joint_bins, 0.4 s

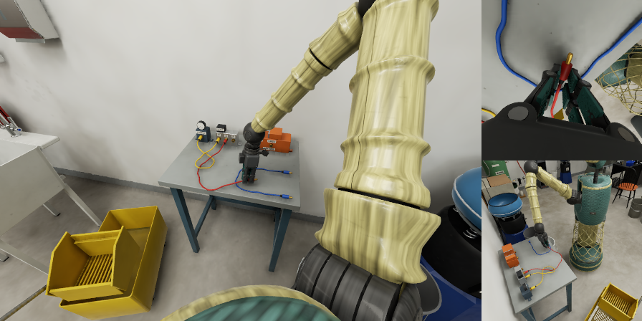R joints 154 39 -13 122 -44 -32 132, 549 -461 43, -1 12 -99, -84 53 7, 15. Torso joints 618. Base. Head -40 39. Camera 116 -57 628, 60 -50 -63, -64 -77 0

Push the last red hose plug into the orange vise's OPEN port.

141 114 112 135 97 148 105 0 128 128 128 128 128 128
